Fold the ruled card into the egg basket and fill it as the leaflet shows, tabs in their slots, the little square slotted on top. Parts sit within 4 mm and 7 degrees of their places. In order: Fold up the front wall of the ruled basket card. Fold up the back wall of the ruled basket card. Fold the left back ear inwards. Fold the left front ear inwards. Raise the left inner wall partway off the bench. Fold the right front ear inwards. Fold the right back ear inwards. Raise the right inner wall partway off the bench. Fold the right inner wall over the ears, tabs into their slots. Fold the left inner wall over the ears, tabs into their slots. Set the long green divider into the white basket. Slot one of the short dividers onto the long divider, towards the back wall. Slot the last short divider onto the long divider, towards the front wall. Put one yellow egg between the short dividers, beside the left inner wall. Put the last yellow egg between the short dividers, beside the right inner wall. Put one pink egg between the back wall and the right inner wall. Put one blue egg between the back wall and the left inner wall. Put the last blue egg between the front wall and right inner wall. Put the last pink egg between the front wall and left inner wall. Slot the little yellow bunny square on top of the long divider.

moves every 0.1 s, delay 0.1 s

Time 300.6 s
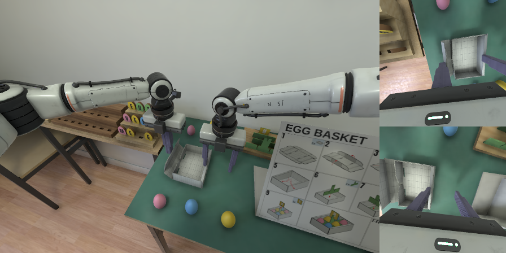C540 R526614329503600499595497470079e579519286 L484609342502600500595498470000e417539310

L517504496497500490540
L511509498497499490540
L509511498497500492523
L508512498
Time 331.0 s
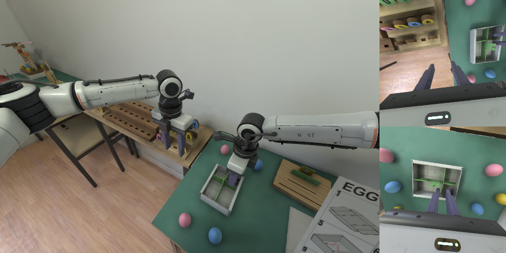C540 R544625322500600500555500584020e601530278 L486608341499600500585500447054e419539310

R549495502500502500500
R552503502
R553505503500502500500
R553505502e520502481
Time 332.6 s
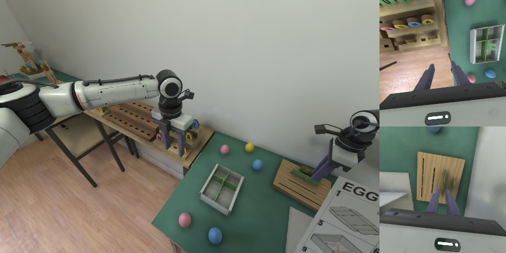C540 R622627326500600500562500578020e625536255 L486608341499600500585500447054e419539310

hold
R500500500500501500500
R500502500
R499510500
R499518500e497504504
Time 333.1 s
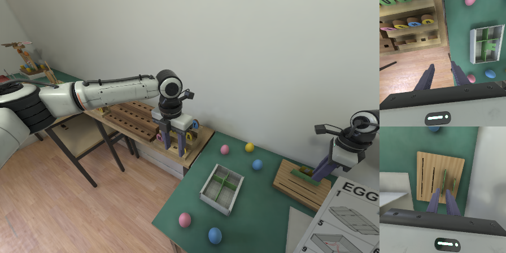C540 R622628326500600500563500578020e625537256 L486608341499600500585500447054e419539310

R500517500
R500512500
R499506500
hold
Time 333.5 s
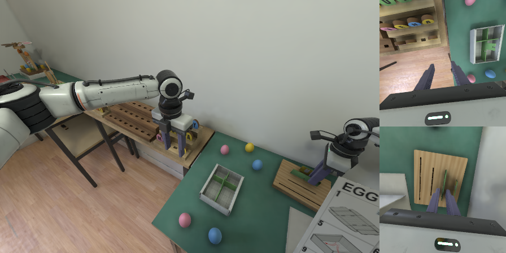C540 R621634326500600499563500578020e624538257 L486608341499600500585500447054e419540310

R500500500
R500500500500501500480
hold
hold
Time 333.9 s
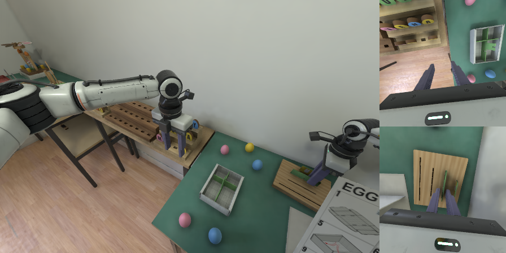C540 R621634326500600500564500577020e624538257 L486608341499600500585500447054e419540310

hold
hold
hold
R500498500
R500487500
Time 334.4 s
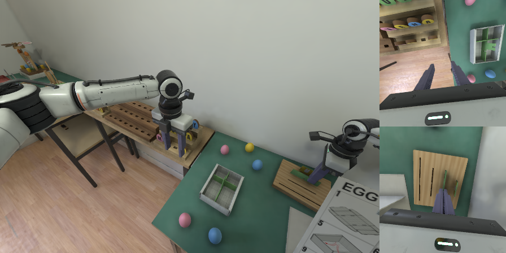C540 R621634326500600500564500577002e624538257 L486608341499600500585500447054e419540310

R500473500
R500459500500501501500
R500451500
R499448499500501500500
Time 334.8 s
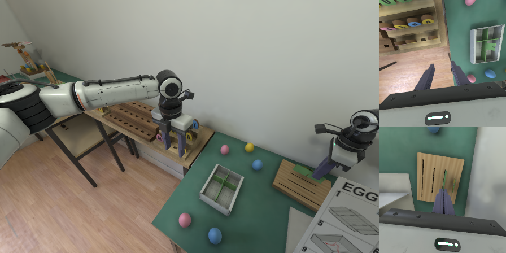C540 R621621326500600500564500577002e626532253 L486608341499600500585500447054e419540310

R496448499500502500500
R487451497499502500500e498477496
R476457496499502500500
R464468494
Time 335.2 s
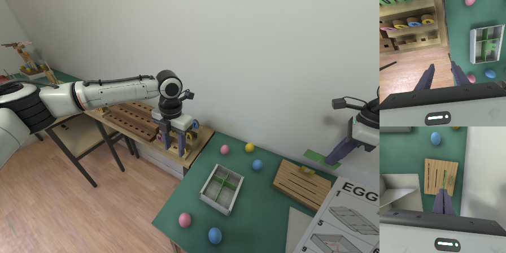C540 R617599325500600500566500575002e625522251 L486608341499600500585500447054e418539310

R455480492500502500500
R450491491
R448497491499502501500
R448500491499502501500
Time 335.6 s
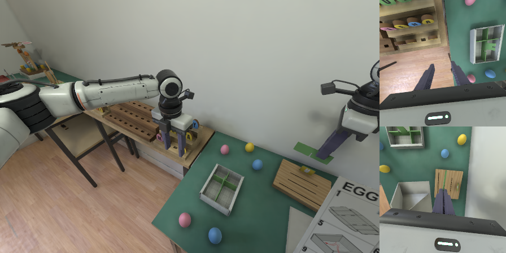C540 R598591322501600501568499573002e624519252 L486608341499600500585500447054e419539310

R448500492e489491513
R448500492500501501500
R448500491500502501500
R447500491500502501500
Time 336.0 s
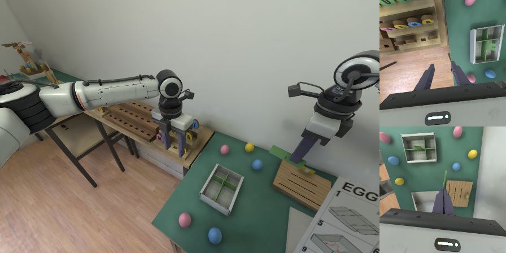C540 R575591318500600500570500572002e618515259 L486608341499600500585500447054e419540310

R448500491500502500500
R448501491e476491521
R449503491500502501500e474492521
R451511491e473496521
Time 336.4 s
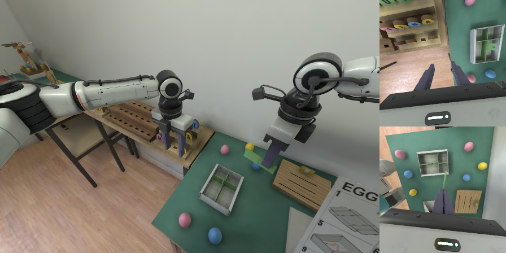C540 R552591314501600500572499570002e608512268 L486608341499600500585500447054e419539310

R455520492500502501500
R465533494
R476543497500502501500
R488549499
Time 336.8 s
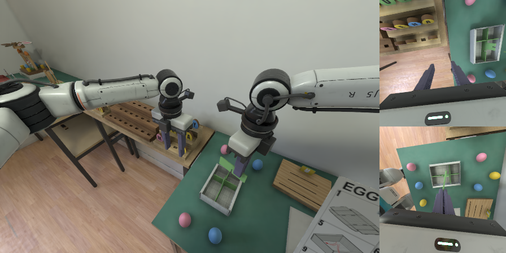C540 R535602311501600500574500568002e597516277 L486608341499600500585500447054e419539310

R496550499
R499540500501501500500
R500527500
R500514500500501500500
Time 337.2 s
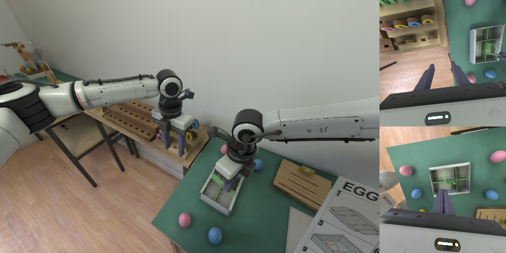C540 R532621310500600500575500566002e595525281 L486608341499600500585500447054e418539310

hold
hold
hold
hold
R500504502
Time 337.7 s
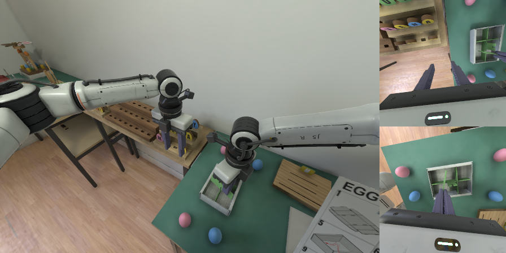C540 R532623310500600500575500566002e594525281 L486608341499600500585500447054e419539310

R500508503501498500500
R501508502501491500500
R502505502500485500500e501501500
R503504502500482500500
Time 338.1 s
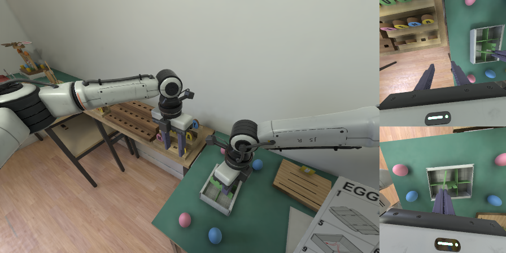C540 R533626311500600500567500574002e594527282 L486608341499600500585500447054e419539310

R502505503500483500500
R501509502500490500500
R500513501
R500515500
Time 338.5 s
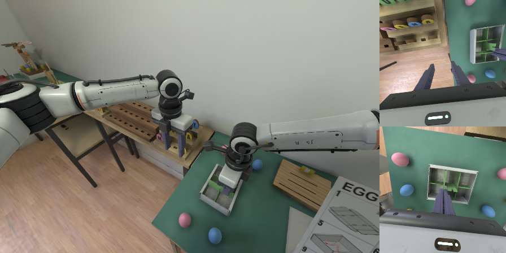C540 R533630312500600500554500584002e594530282 L486608341499600500585500447054e419539310

R500514500
R500513500
R500512500
R500507500
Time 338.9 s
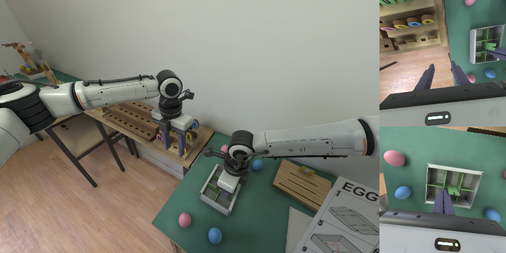C540 R533636312500600500554500584002e593533283 L486608341499600500585500447054e419539310

hold
hold
R500501500
R500500500500500501512
hold
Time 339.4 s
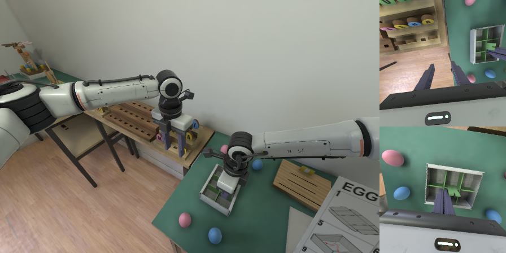C540 R533636312500600500554500584002e593533283 L486608341499600500585500447054e419539310

hold
hold
R500497500
R500487500
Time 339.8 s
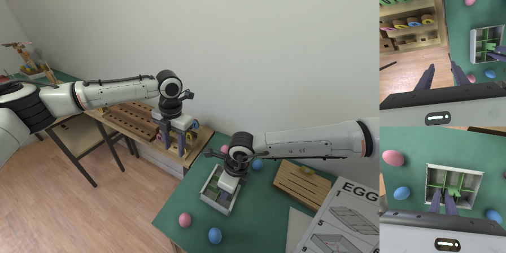C540 R533636312500600500554500584014e593533283 L486608341499600500585500447054e419539310

R502475502500500500536 L501500498500499500496
R508468511 L507502490499496500500
R515468522e506483494 L515505481499492499500
R523481532 L523507471498489499500
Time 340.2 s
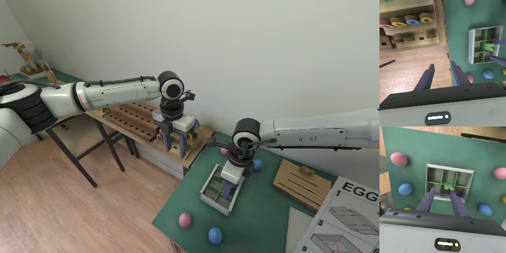C540 R537623317500600500554500584050e596526281 L490609337500600499588500452050e420540310

R528494538 L527508465497486499500
R530502541 L529509463497485499500
R529503541 L529509462497485499500
R528503540502501500500 L529508461496484499500e519506503
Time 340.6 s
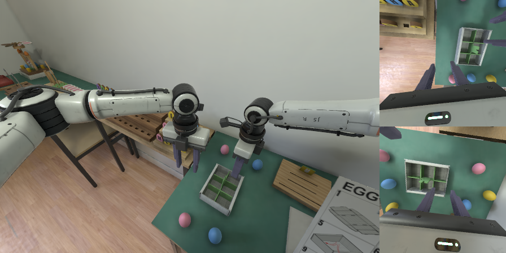C540 R549622334499600500554501584050e596530281 L502613321502600495596497472050e426543311

R527503538504504501500 L529508462496484499500e522504503
R524502534506508503500 L529509462497485499500
R521502530508512505500 L530509462497485499500
R520502528510514506500 L529508462496484500500
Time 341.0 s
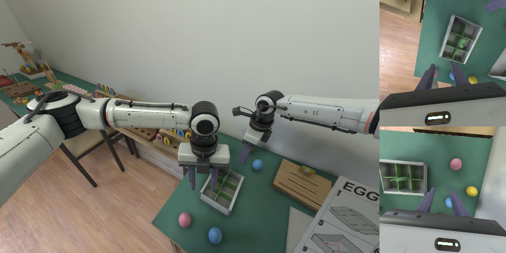C540 R560623349495600507563498577050e597534281 L515616304505600491600495496050e437546312

R520502528510514506500 L529508462496484500500
R520501528509514507500 L529508462496485500500
R519502528508514508500 L529509462496485500500
R519502528508513508500 L529509463496485500500
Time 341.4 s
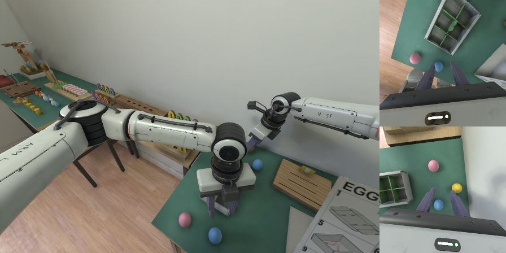C540 R568624361487597522579496562050e601538279 L528620288507599487598496519050e449551312

R519502526508512508500 L529509463496485500500
R516501521506510506500 L529508463496484501500
R510501514504507504500 L528508463496485501500
R504500508502504502500 L522506471497488500500
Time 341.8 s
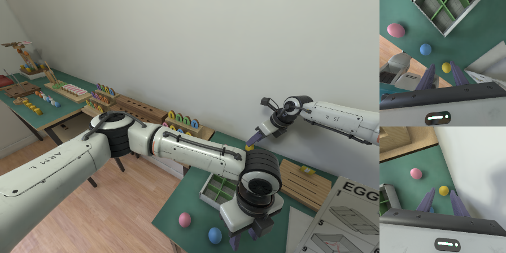C540 R575624371482593532587500549050e602542278 L540623271509598483591499541050e463556308

L515504480498492500500e517503493
L508502490499496500500e508499497
hold
hold
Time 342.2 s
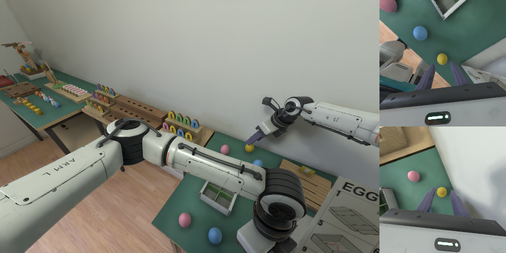C540 R575625371482593533588500548050e602543278 L544625266510598482588500548050e468557306

hold
L500512500
L499522500
L499521500
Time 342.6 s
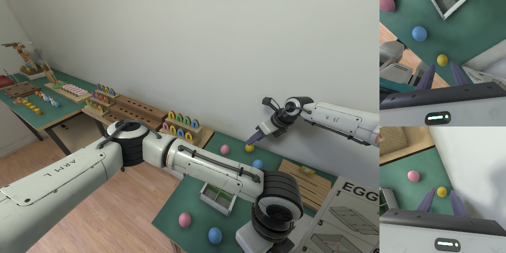C540 R575625371482593533588500548050e602543278 L544630266510598482588500548050e468559305

L499515501
L500508500
hold
hold
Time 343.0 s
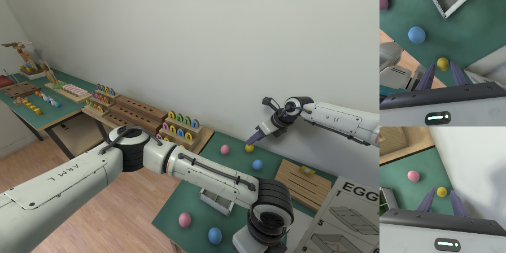C540 R575625371482593533588500548050e602543278 L544634266510598482588500548050e467561305

L500500500500500500497
L500500500500500500496
hold
L500500500500500500497
hold
L500499500500500500497
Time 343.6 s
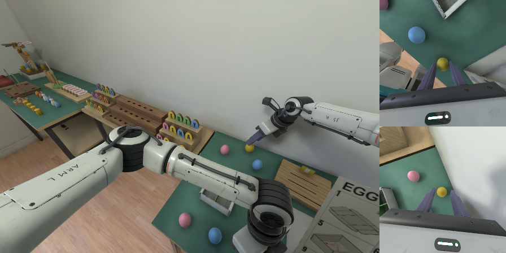C540 R575625371482593533588500548050e602543278 L544634266510598482588500548043e467561305

hold
L500500500500500500497
hold
L500500500500500500497
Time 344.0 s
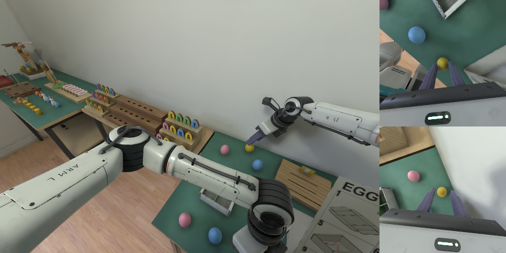C540 R575625371482593533588500548050e602543278 L544634266510598482588500548037e467561305

hold
L500500500
L500498500
L500487501
L500474501500498500500
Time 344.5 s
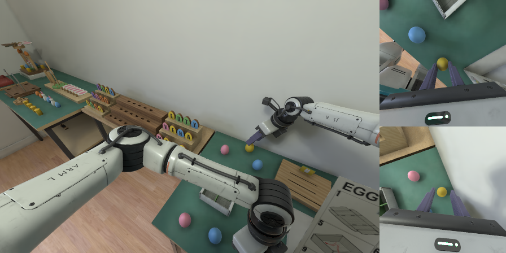C540 R575625371482593533588500548050e602543278 L544631266510598482588500548035e467560305

L500462501500495500500
L499454501500493500500
L498452507500493500500
L496455515500493500500
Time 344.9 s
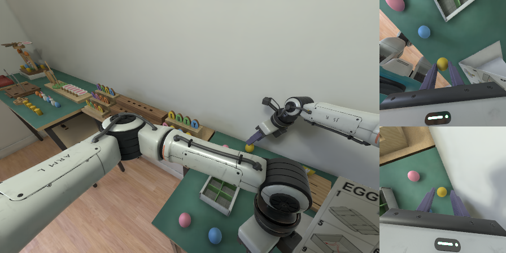C540 R575625371482593533588500548050e602543278 L544613268512598483583500556035e466552308

L492464526500493501500e485479508
L489473536500492501500e480483508
L487484543500492500500e477491507
L486493547500493500500e475496506
